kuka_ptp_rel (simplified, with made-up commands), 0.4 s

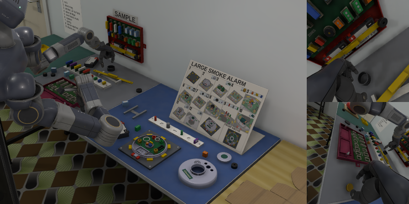R joints -6 61 -83 93 58 -59 5, 280 211 47, 0 3 -100, -2 100 3, 18, tips 15 23 124, 15 70 126, 6 43 75, -10 40 66, -22 39 60. L joints 81 60 -58 63 48 -62 0, 470 652 50, 2 1 -100, -85 -52 -2, 36, tips 15 -12 124, 14 -82 125, 6 -43 74, -10 -40 66, -21 -39 60. Torso joints 551. Base. Camera 209 -1402 1070, 21 82 -53, 97 -25 -1

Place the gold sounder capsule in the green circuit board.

R: PTP_REL {A1 0.08, A2 -0.04, A3 -0.03, A4 0.01, A5 0.01, A6 0.02, A7 -0.08}
L: PTP_REL {A1 0.03, A2 -0.15, A3 -0.04, A4 0.09, A5 -0.11, A6 0.05, A7 0.05}
L: GRIP(36.0)
